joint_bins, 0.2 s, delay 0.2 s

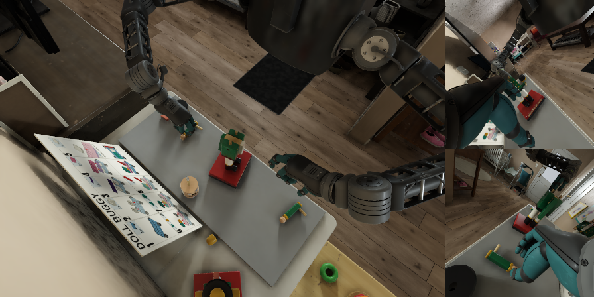R joints 69 54 -81 110 105 -60 -50, 436 -111 66, -1 3 -100, -13 99 3, 33, tips 15 23 125, 24 71 125, 6 71 126, -10 40 66. L joints 35 82 -33 115 131 -72 -73, 403 275 184, 6 -24 -97, 10 97 -23, 86, tips 15 3 124, 24 -97 125, 6 -97 126, -10 -40 66. Torso joints 304. Base. Camera 716 308 817, -36 -31 -88, -67 74 2

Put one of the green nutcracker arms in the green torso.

127 127 127 127 127 129 127 87 128 128 128 128 128 128 128 128 128 128 128 128 128 128 128 128 128 128 128 229 128 128 128 128 128 128 128 128 128 128 128 128 128 128 128 128
